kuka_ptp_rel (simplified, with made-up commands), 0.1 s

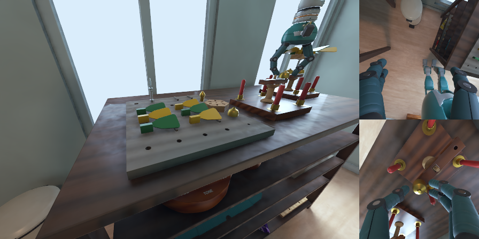R joints 93 121 -86 82 112 -80 -51, 345 -668 142, 1 -2 -100, 85 53 0, 40, tips 0 -29 146, 12 28 146, -12 28 147. L joints 114 74 -53 98 -71 115 -33, 473 243 299, 0 0 -100, 0 -100 0, 126, tips 0 75 145, 12 -74 147, -12 -74 147. Torso joints 408. Base. Head -35 25. Camera 175 -53 169, 74 -52 -42, -57 -82 0

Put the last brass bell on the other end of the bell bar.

R: PTP_REL {A1 0.02, A2 0.90, A3 1.93, A4 3.39, A5 -0.57, A6 -1.08, A7 7.51}
R: GRIP(43.1)
